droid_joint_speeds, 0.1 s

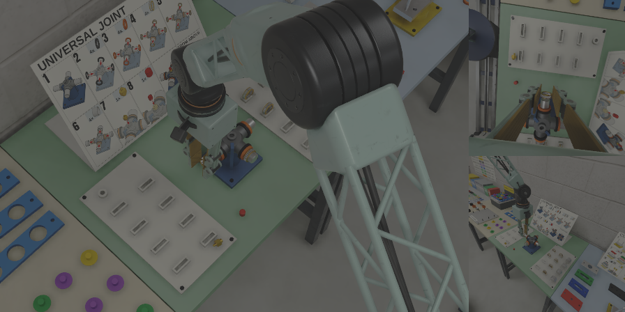R joints 19 48 96 1 36 71, 811 -264 108, 0 1 -100, 100 -1 0, 31. Torso joints 165. Base. Camera 293 255 1359, 33 -40 -86, -74 -68 3

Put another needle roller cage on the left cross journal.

[0.00, 0.00, 0.00, 0.00, 0.00, 0.00, 0.87, 0.000, 0.000, 0.000, 0.00]
